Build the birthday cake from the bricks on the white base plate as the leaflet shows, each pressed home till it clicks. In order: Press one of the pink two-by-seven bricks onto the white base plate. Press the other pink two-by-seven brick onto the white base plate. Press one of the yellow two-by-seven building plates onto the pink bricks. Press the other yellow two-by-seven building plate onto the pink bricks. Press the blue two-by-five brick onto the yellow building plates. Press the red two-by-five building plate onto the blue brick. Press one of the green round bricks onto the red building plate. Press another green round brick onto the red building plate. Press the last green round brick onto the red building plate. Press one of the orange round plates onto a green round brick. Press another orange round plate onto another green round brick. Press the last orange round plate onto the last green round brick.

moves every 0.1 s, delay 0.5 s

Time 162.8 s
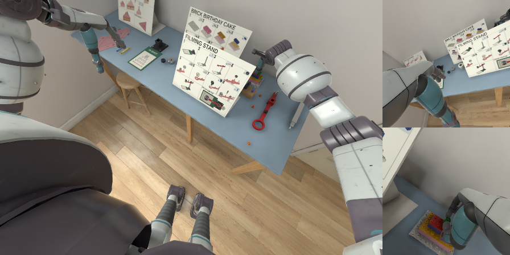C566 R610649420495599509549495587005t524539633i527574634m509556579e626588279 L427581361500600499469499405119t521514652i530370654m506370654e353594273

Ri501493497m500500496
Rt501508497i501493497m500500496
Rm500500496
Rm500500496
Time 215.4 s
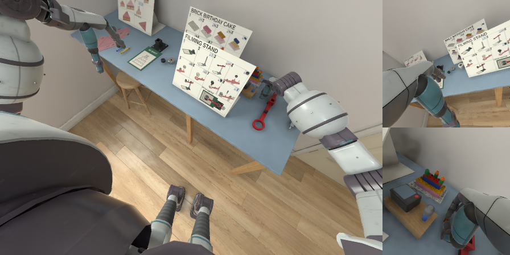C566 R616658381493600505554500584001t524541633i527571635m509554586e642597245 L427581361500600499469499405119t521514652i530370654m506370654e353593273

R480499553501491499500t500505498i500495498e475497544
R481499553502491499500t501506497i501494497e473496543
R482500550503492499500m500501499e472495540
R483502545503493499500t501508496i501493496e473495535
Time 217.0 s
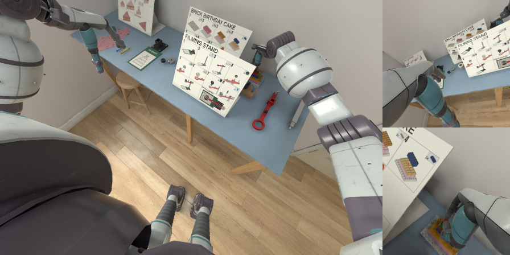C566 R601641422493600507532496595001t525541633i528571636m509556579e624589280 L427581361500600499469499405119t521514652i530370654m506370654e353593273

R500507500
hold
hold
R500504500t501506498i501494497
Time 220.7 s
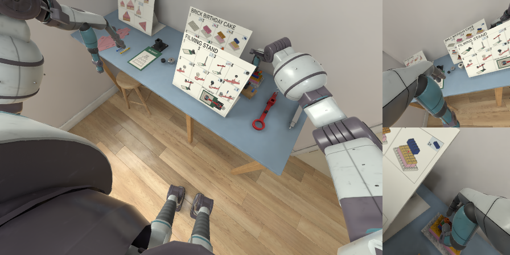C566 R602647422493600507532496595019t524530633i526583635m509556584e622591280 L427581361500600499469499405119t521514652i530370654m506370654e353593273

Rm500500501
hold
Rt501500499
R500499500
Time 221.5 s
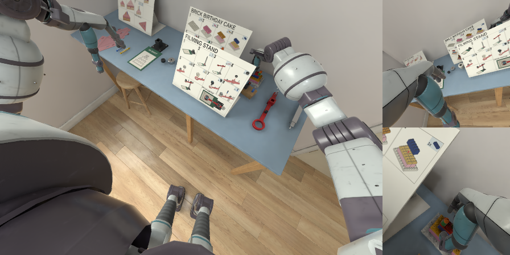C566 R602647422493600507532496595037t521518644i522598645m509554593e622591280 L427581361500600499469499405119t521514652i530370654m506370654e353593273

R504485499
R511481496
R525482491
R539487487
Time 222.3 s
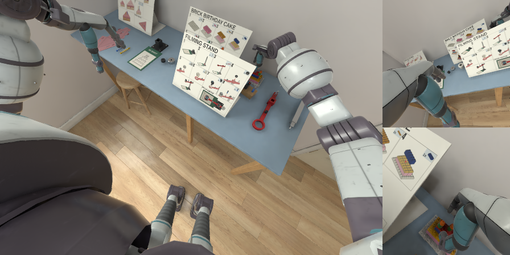C566 R605640421493600507532496595038t522518643i522598645m509554593e626588278 L427581361500600499469499405119t521514652i530370654m506370654e353593273

R535496488
R525498492
R513500496
hold
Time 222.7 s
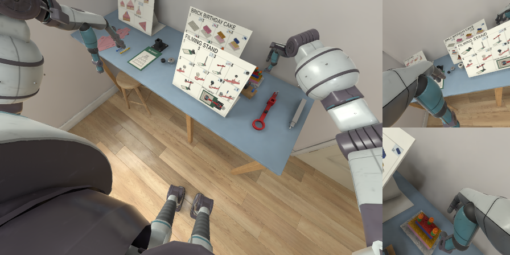C566 R624634415493600507532495595038t522518643i522598645m509554593e636584270 L427581361500600499469499405119t521514652i530370654m506370654e353593273

hold
hold
hold
hold
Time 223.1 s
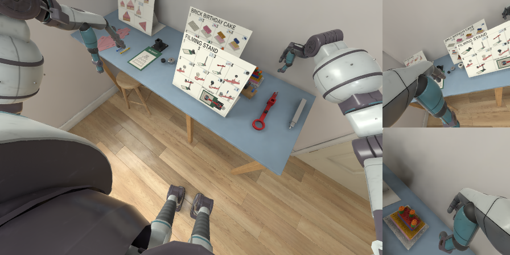C566 R637632410493599507532496595038t522518643i522598645m509554593e639583266 L427581361500600499469499405119t521514652i530370654m506370654e353593273

hold
hold
hold
hold
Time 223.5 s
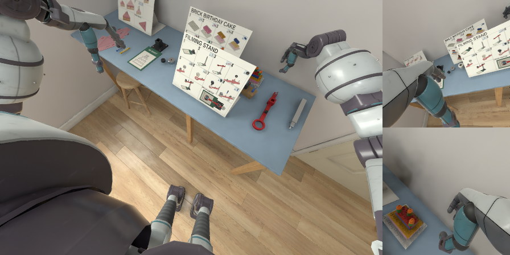C566 R637632410493599507532496595038t522518643i522598645m509554593e640583266 L427581361500600499469499405119t521514652i530370654m506370654e353593273

hold
hold
hold
hold
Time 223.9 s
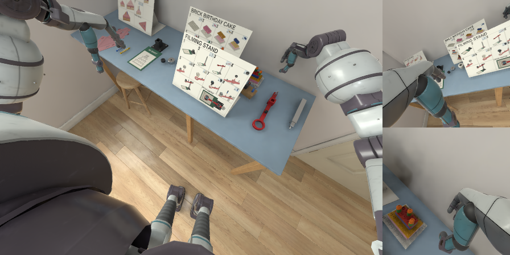C566 R637632410493600507532496595038t522518643i522598645m509554593e640583266 L427581361500600499469499405119t521514652i530370654m506370654e353593273

hold
hold
hold
hold
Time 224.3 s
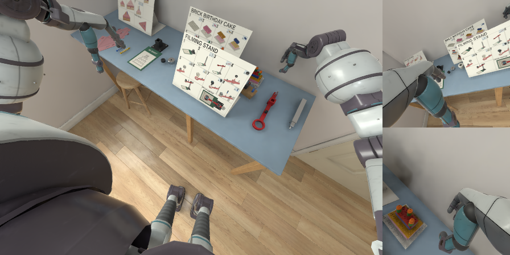C566 R637632410493600507532496595038t522518643i522598645m509554593e640583266 L427581361500600499469499405119t521514652i530370654m506370654e353593273

done
